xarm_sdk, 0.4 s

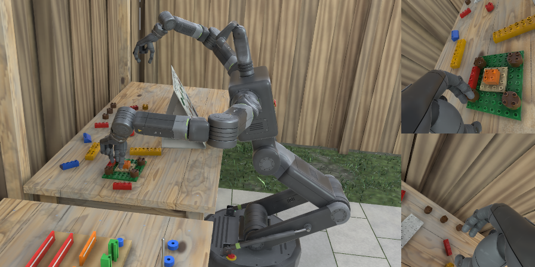R 595 -231 288, 0 0 -100, 100 0 0, 38, tips 15 20 124, 24 73 125, 6 73 125, -10 40 66, -22 39 60. L 519 456 77, 1 -1 -100, -63 78 -1, 38, tips 15 -20 124, 24 -73 125, 6 -73 125, -9 -40 66, -21 -39 59. Base. Camera 129 1681 724, 8 -92 -38, -99 -11 6
right.set_servo_cartesian([594.7, -231.1, 288.0, 179.9, -0.1, 90.0])
right.set_gripper_position(335)
right.move_thumb(14.8, 20.5, 124.2)
right.move_index(23.7, 73.4, 125.3)
right.move_middle(6.3, 73.3, 125.2)
right.move_ring(-9.5, 39.8, 65.7)
right.move_little(-21.7, 38.8, 59.8)
left.set_servo_cartesian([519.3, 456.2, 76.5, -179.4, 0.1, -141.3])
left.set_gripper_position(339)
left.move_thumb(14.7, -20.1, 124.1)
left.move_index(24.0, -73.3, 125.1)
left.move_middle(6.1, -73.5, 125.5)
left.move_ring(-9.5, -40.2, 66.0)
left.move_little(-21.4, -39.0, 59.3)
base.move(0.0, 0.0, 0.0)

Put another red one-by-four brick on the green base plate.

right.set_servo_cartesian([594.7, -231.3, 287.9, 179.9, -0.1, 90.0])
right.set_gripper_position(333)
right.move_thumb(14.9, 20.3, 124.1)
right.move_index(23.6, 73.6, 125.3)
right.move_middle(6.3, 73.0, 125.2)
right.move_ring(-9.5, 39.7, 65.2)
right.move_little(-21.5, 38.8, 59.8)
left.set_servo_cartesian([499.9, 486.8, 72.7, -179.4, -0.1, -159.8])
left.set_gripper_position(334)
left.move_thumb(14.9, -19.8, 124.2)
left.move_index(23.9, -72.6, 125.8)
left.move_little(-21.5, -39.1, 58.7)
base.move(-0.1, 0.1, 0.0)
